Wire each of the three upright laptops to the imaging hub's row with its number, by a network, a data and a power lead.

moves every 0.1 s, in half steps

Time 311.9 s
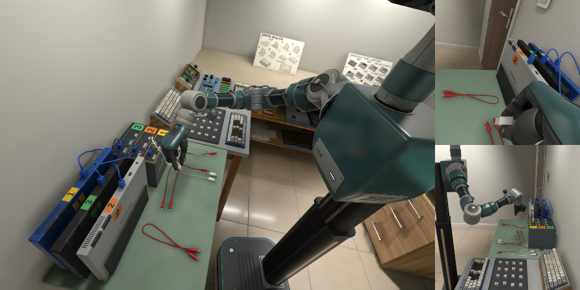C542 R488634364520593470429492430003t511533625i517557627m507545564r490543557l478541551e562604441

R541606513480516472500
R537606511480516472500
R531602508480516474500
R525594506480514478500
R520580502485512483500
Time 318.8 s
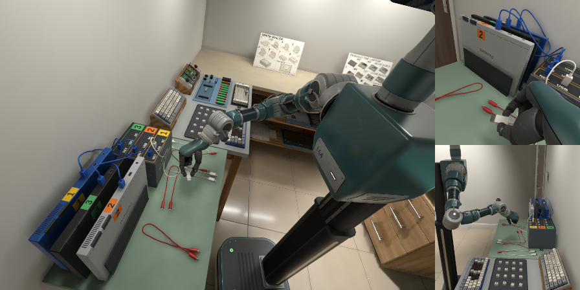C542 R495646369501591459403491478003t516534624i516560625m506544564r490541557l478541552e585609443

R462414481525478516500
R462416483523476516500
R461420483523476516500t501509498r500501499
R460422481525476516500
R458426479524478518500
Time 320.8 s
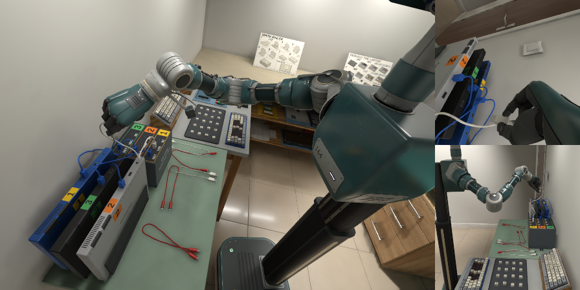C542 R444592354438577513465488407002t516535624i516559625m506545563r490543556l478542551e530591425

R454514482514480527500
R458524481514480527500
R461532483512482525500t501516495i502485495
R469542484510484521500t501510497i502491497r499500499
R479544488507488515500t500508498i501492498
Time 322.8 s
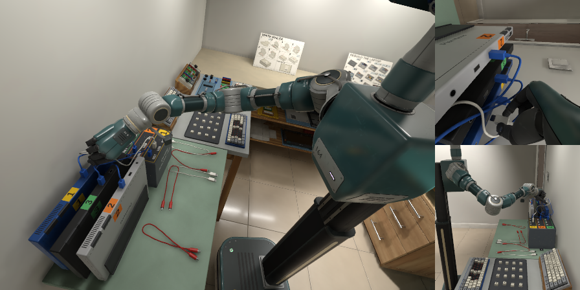C542 R429615349422562505490496401003t517534625i516559625m506545563r489543556l478542550e531597421

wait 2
R502500498
R502502498
R502504496
R502504496
R504504498t499510497
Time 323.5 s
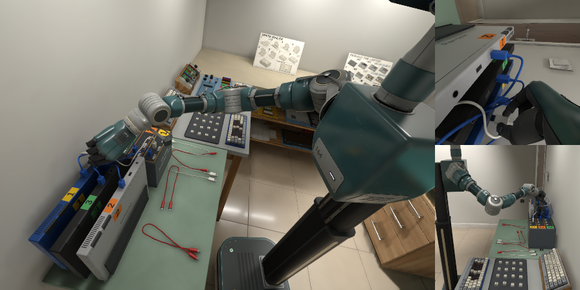C542 R429616349422562505490496401003t517534625i516559625m506545563r489543556l478542550e531598421

R504506498
R502506498
R502506498
R502506500
Rt501511497i502489497
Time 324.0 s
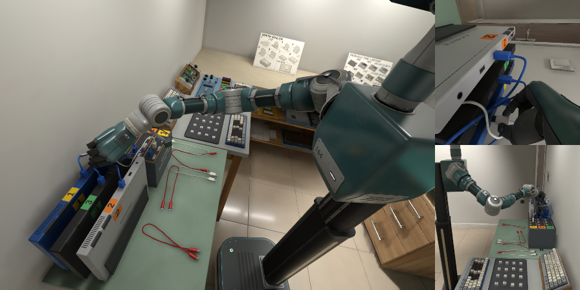C542 R429617349422562505490496401003t515534624i516560625m506545563r489543556l478542550e531598421

Rt502513496i502487496
Rt502515495i503485495
R502502498500500498500t502517494i503483494
R500502498497504486500
R498500498494508474500t502515495i502484494
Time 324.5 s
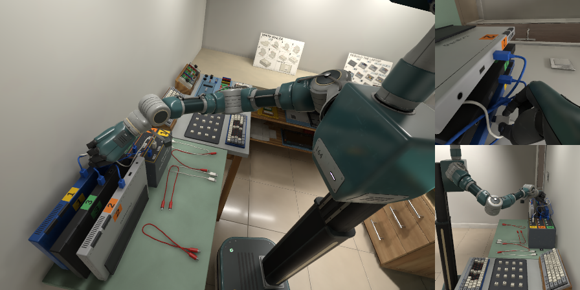C542 R429617349424565505489495401002t514535624i516560626m506545563r489543556l478542550e530598420

R498498498493510466500t502514496i502485495
R498498500493510464500i502486495
R498498500493510464500t503513496
R500500500493510468500
R502500498494506480500
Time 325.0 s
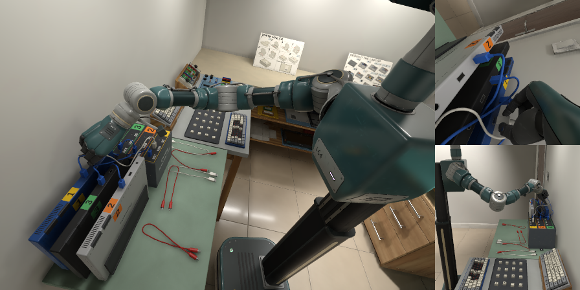C542 R429617349446584506479493403002t513535624i516560626m506545563r489543556l478542550e524593416

Ri502487496
R502500498500500498500
R502500498
hold
hold
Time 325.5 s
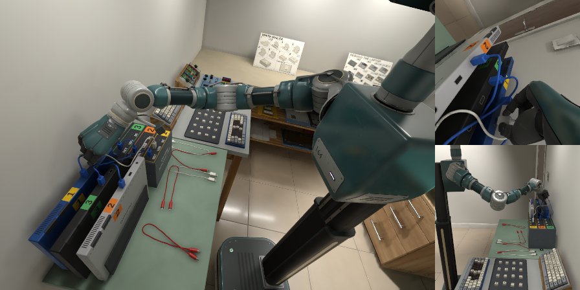C542 R429617349449586505477493403002t514535624i515560626m506545563r489543556l478542550e524592415

hold
Rt502512496
Rt503513496i503485495
R504500500500498500500t503514495i503484494
R504502500500496500500
R504504502500494500500
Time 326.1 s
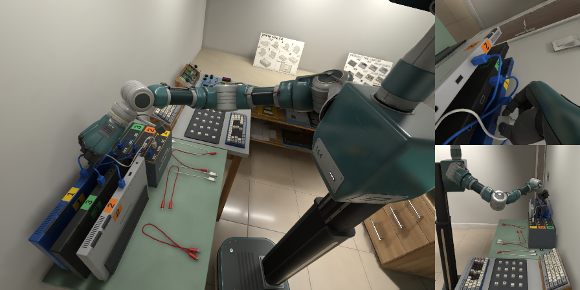C542 R429617349449586504479492403002t514535624i516560626m506545563r489543556l478542550e524592415

R504504502500494500500t503515495
R502504500502502500500
R502504498502510498500
hold
R502504500500498500500
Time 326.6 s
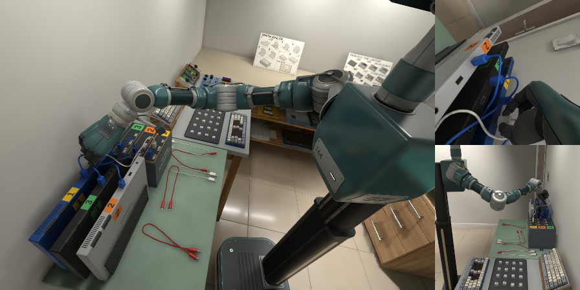C542 R429618349450586505477493403002t513535624i516560626m506545563r489543556l478542550e524592415

hold
hold
hold
R502506500496500500500t505524490i504475489m500500501r500500501l501500501
R502508502492502501500t507537482i507464480
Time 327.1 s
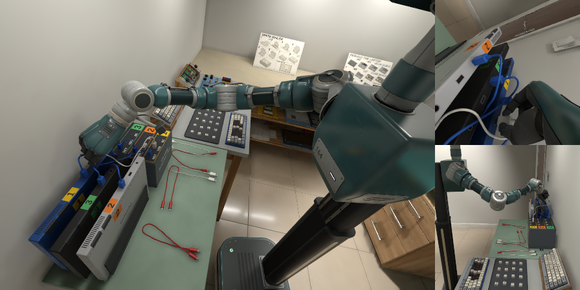C542 R429618349449586503479491403002t513536624i516559626m506545563r489543556l478542551e524593415

R500512504492504501500t508539479i508461477
R500518504496508500500
R498522504496506500500i508461476m500500499r500500499
R496524506494502498500
R497526510490500499500
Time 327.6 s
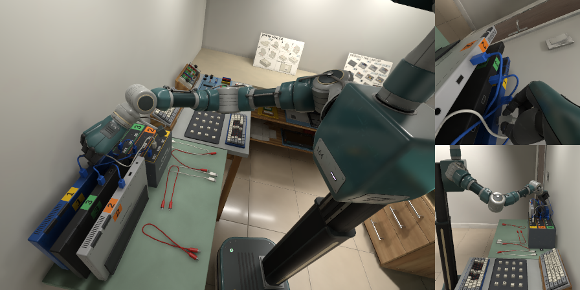C542 R429619350447585499476484404000t511539623i516561626m506545563r490543556l478542551e526595416

R499526510490498499500
R500520504498502500500t511534481i508459476
R504516500506508500500
R502516498510510497500t512533483
R500514498512510495500
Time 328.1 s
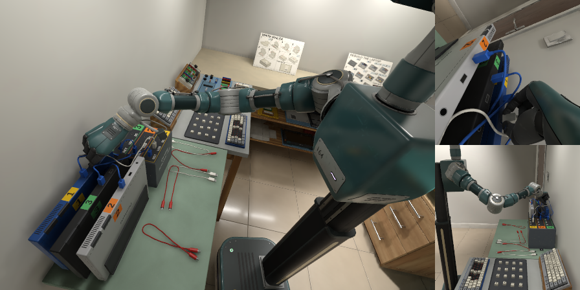C542 R429621350447585499473482405000t509541622i516562626m506545563r490543556l478542551e527597416

R498514502506502498500
R498512506498494500500t514532483
R500506504498490500500
R502498502502490498500
R502498500504494498500
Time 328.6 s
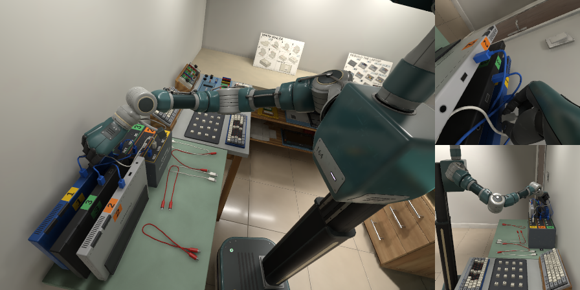C542 R429620350448585498476483404000t510540622i516562626m506545563r490543556l478542551e526596416

Rt513533482
hold
hold
R502498498t512527487i506464482l500500499
R502496498502500500500t512520492i505471487m500501499r500501499
R500490496506498498500t511512496i502479492
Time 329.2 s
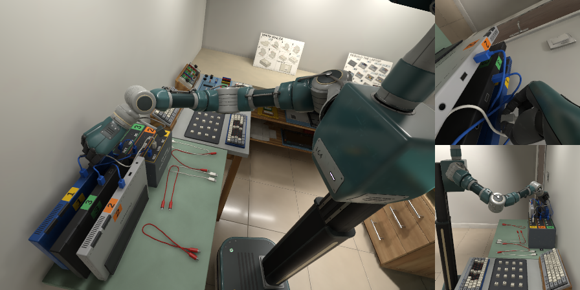C542 R429620350448586499477485404000t512539623i516561626m506545563r490543556l478542551e526595416

R498486494509494493500t508508498i502486496
R496480494511494493500t506508498i502488497
R498476494511494493500t502507498i501491497m500500501
R500472494509494493500t499507498i501493498m500499502r500499501l501500501
R502472496509492493500t497506498i501495498m500499503r500499502l501499502
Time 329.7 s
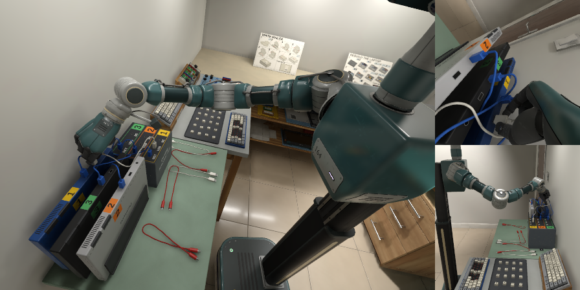C542 R428617350454589504482495402004t518534625i516559626m507545563r490543556l478542550e521590413

R502476496508494495500t497505499m500499504r500498503l501499503
R502478496506496498500i500496499m500499504r500499504l500499503
R504490496m500499504l500499503
R502498498502500498500t499500500i500501501m500500503r500499503l501499503
R504500498m500500503r500499503
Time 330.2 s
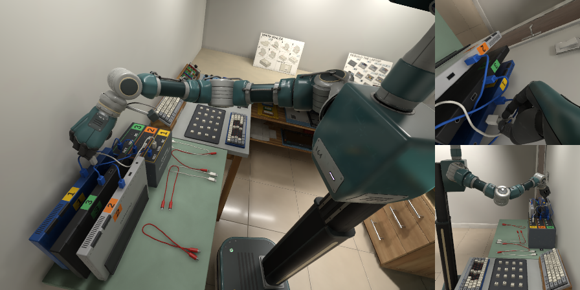C542 R428612349456590507485500401000t515538624i516556625m507543568r490541561l478540555e518586411

R502500498m500500503l501500502
Rr500500502
R502502500t500504500i500496500m500500504r500499504l500499503
R504504500
R504508502t500504500i500495500r500500502
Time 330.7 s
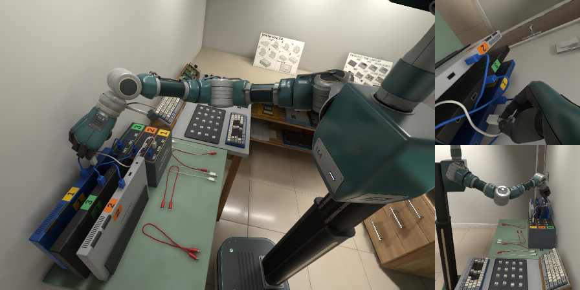C542 R428613350457590507485500401000t515539624i516555626m507543574r490540566l479539559e518586411

R504514502t500505500i500495499
R502520500t501506500i501493499
R502524500i500497499
R502524502i501497499
R502526502t502507497i501492497m500500499r500500499
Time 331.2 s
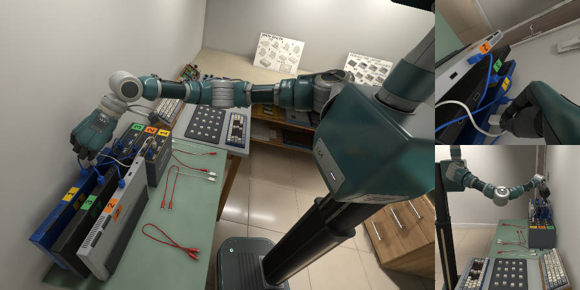C542 R428614349456589506485500401000t513542625i516553626m507543574r490540566l479539559e519587411

R502528502t503511496i502488496m500500497r500500497l501500497
R502530502
R504532502t503514496m500500497r500500497
R504534502m500500497r500500497l501500497
hold
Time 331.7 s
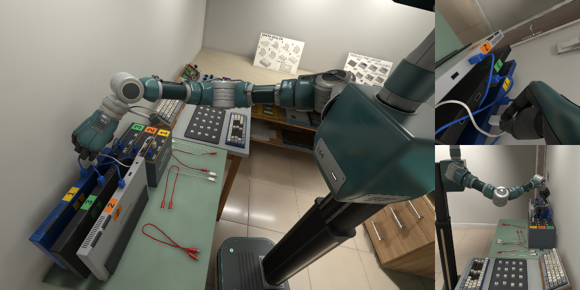C542 R428615349455589506485499401000t513540625i517552626m507544570r490540562l479539556e519588411

R502534504m500500497r500500497l500500498
Rm500500497r500500497l500500498
hold
R500532504m500500497r500501498l500501498
R500520504
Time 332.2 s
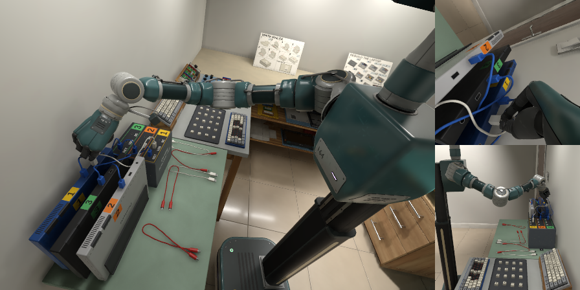C542 R428615350455589506485499401000t513541625i517552626m507544565r490540558l479539552e519588411

R500508502
R500502500m500501498r499501499l500501499
R502496500
R504496500r500501499
R504496500r500501499l500501500
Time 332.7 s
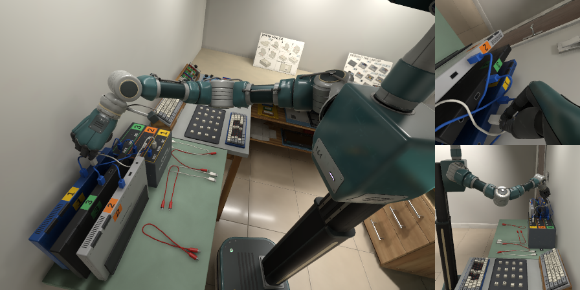C542 R428614350457590507485500401000t513541625i517552626m507545563r490542557l478541551e519587411

hold
Rr500501499
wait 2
Rt503512497i502490497
R502496498t502509498i501493498m500500501r500500501
Rt502508498m500500503r500499502l501499502
Rm500499504r500499503l501499503
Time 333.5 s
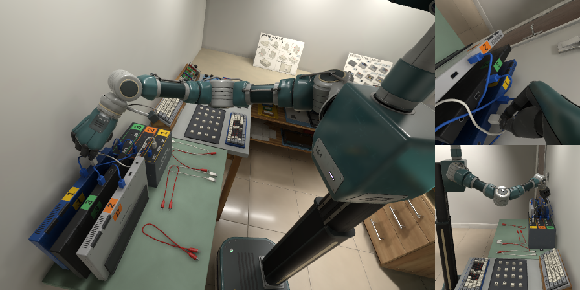C542 R428614350457590507485500401000t513541626i517553626m507544565r490542558l479541552e519587411

R504496498
Rr500500502
Rt502506498i501494498m500500502l500500501
R502494498t502499499i500501499m500500504r500499503l500500502
R504488498t502492499i499508500m500500506r500498504
R510478497t502490499i498512500m500500506r500498504
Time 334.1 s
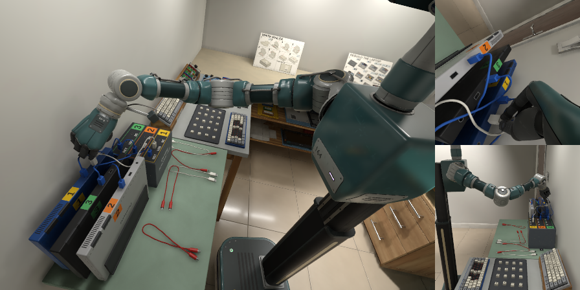C542 R428614350457590507485500401000t514538625i516554626m507543571r490541562l479540556e519587411

R518466497t501490499i498511498r500499503l500500502e501486514
R524460496500500500500t500495500
R538460501500500496500i500502500r500501501
R559468511497500488500r500501501l500500501
R578488522496502480500
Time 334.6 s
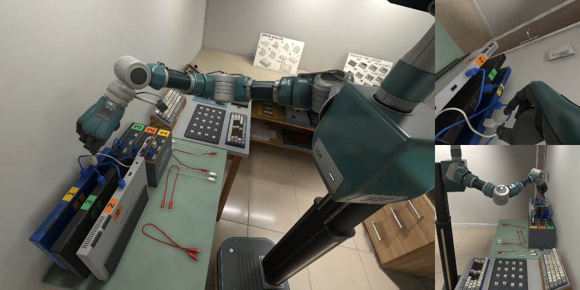C542 R436604351459591506485500401010t515530625i515565625m507544575r490540566l478540558e520584417

R589510531496502474500i500499500
R591528535494502470500l501499502
R587540535493500468500
R583546535493500466500l500499501
R581552536493502466500
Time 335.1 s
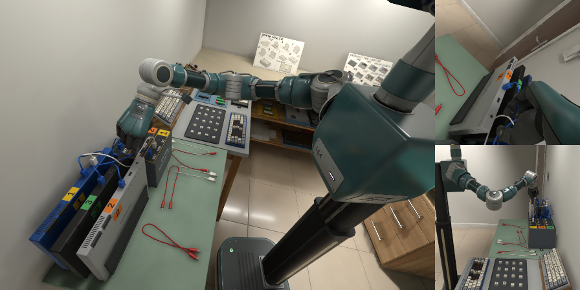C542 R459612360484599501483498401009t515530625i515564625m507544575r490540566l479539560e531588429

R581556536493502466500
R579556538495500466500e547512536
R575558536495500466500e545508534
R573562536495502468500
R571564536493502468500
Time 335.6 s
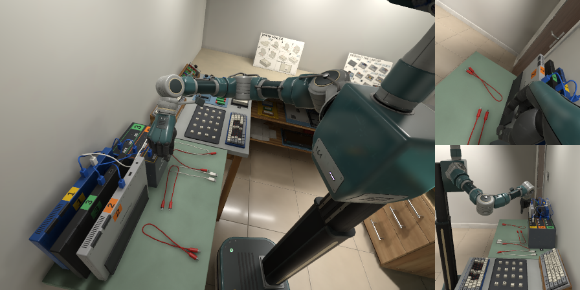C542 R480627370513599496482498402009t515530625i515564625m507544575r490540566l478539560e544591439

R571564536493502468500
R569568537496502470500
R569570537496500472500
R567570537496500472500
R567570535498502472500
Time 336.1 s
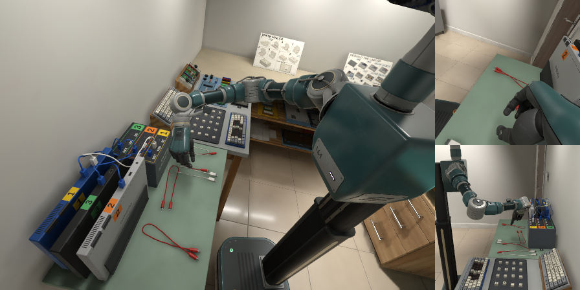C542 R499645379539592490480498402009t515530625i515564625m507544575r490540566l478539560e555595444

R565572533498502474500
R561570529498502478500
R552566524499502484500
R541558515499502490500
R527542506500500494500
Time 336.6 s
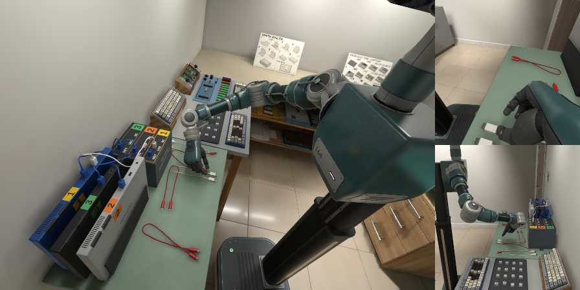C542 R514663387554583487478500403009t515530625i515564625m507544575r490540566l478539560e563599445

hold
R502504498
hold
hold
hold
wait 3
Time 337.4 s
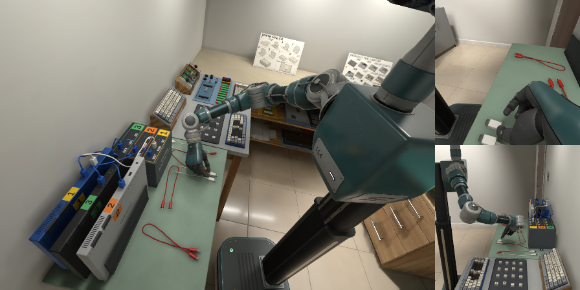C542 R515665387555583488478500402009t515530625i515564625m507544575r490540566l478539560e563600444

R510510495
R517522493
R519526490500500498500
R515524493
R512522495
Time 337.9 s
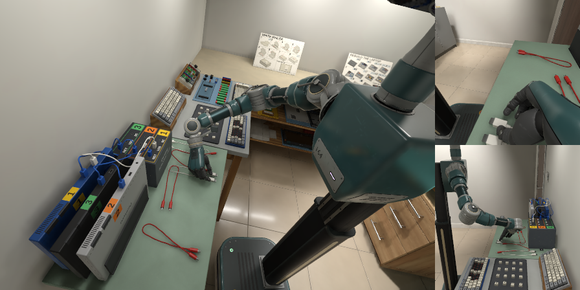C542 R518671386556582488478500402009t515530625i515564625m507544575r490540566l478539560e564602443

R508518497502498500500
R504516498
R504512498
R504506498
hold
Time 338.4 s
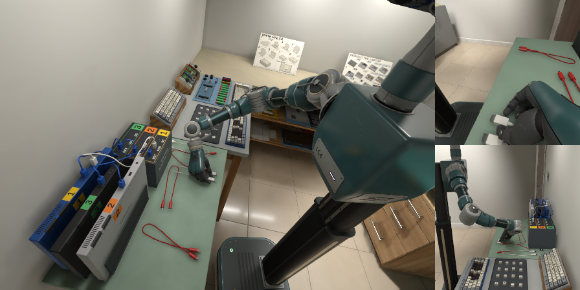C542 R519674385556582489479501402009t515530624i515564625m507544575r490540566l478539560e564603442

hold
hold
hold
Rt499505500i500496500
R504500498e498494502
Rt499506500i500495500
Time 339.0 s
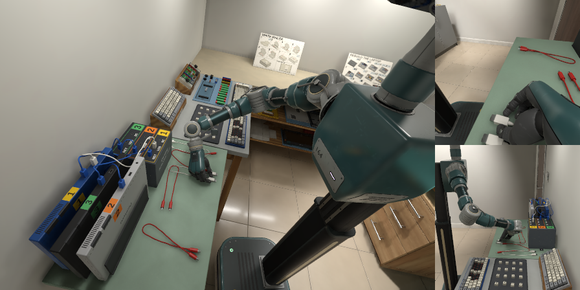C542 R519674386556582489479501402005t516532625i515561625m507544575r490540566l478539560e564603442

R502500498t499506499
Ri501496499m500500499
Rt500509497i501492497m500500497r500500498l501500498
R502496498t500513495i502488495r500500497
R502482498t501518493i503483493m500500497l501500497
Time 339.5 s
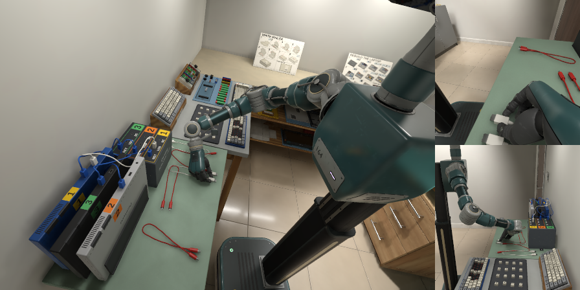C542 R519674386556582489479501402002t515534624i516560625m507544572r491540564l479539558e563602443

R500464498t501512496i502488496m500500497r500500497
R500446498t501507498i501493498m500500497r499500497l501500497
R498432498m500500497
R496416498500500502500m500500497r500500497l500500498
R494402500m500500497l500500498
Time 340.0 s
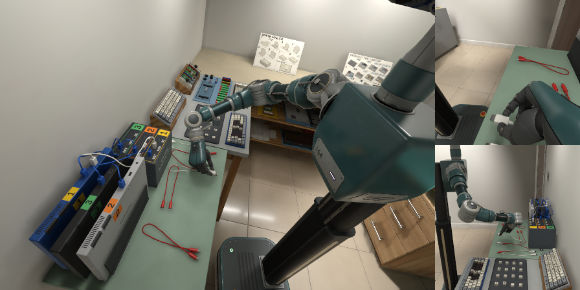C542 R518659385555583489479501402003t515534624i516560625m507544568r490540560l479539555e565596447

R494392500500500504500
R494390498500500506500t501509497i502491497m500500497r500501498l500501498
R492390499500500506500t501508498i501492498
R488390499503500508500t501510497i501491497m500501497r499501498e495454518
R488390497503498510500t501512496i501489496r499501499l500501499e493456515
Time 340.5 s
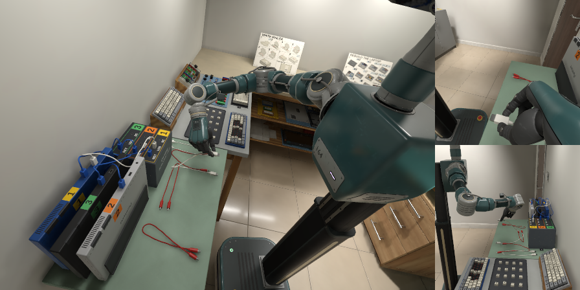C542 R516630386550586490479501402003t515534624i516560625m507544564r490541557l479540552e565584453

R488390497501498512500t501513495i502487495e493462511
R486392499501498514500t501508498i501493498r500501499l500501499e493466509
R484392499503498516500r500501499
R482390497506498520500t501509498i501492498r500501499
R482390497504498524500t501511497i502489497
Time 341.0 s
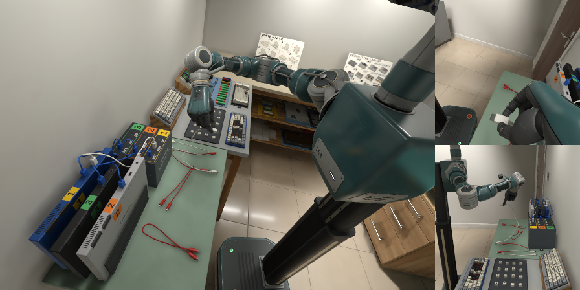C542 R511605386540591493480501402003t516534624i516560625m507545563r490542556l478541551e562575455

R480392498504498526500t501512496i502487496
R480392498504496528500t501514495i502485494
R480392498506496530500t502516495i503484494
R482394497506496530500t502518494i503483493
R484400497504498526500
